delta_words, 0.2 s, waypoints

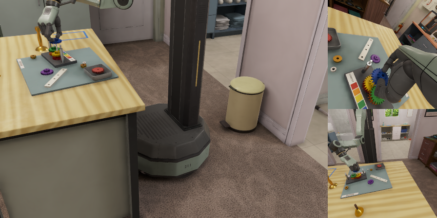R -540 555 1555, 6 100 -2, -30 0 -96, 12, tips 22 34 129, 23 76 131, 8 54 76, -14 51 67. Base. Camera 1418, 1 52 85, 100 -2 0

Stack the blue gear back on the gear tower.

R down 1 tipaway 0 close 12t500509496i501490496m500500500r500500500 B500500500
